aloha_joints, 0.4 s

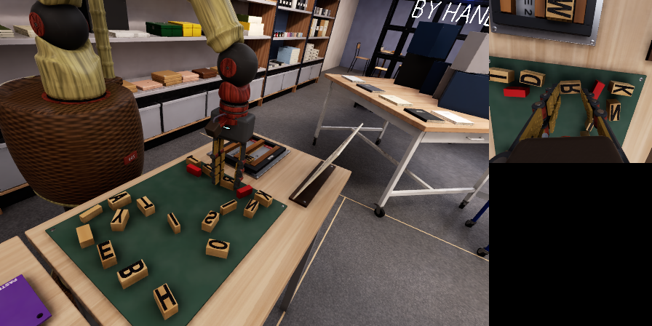R joints 8 19 33 92 0 34 -91, 580 -77 37, 1 0 -100, 99 -12 1, 41. Torso joints 251. Base. Camera 745 -567 411, -21 82 -53, 94 32 12
[0.140, 0.333, 0.583, 1.612, -0.004, 0.600, -1.590, 0.31, 0.251, 0.000, 0.000, 0.000]

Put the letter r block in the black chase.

[0.140, 0.316, 0.573, 1.618, -0.004, 0.621, -1.581, 0.28, 0.251, 0.000, 0.000, 0.000]
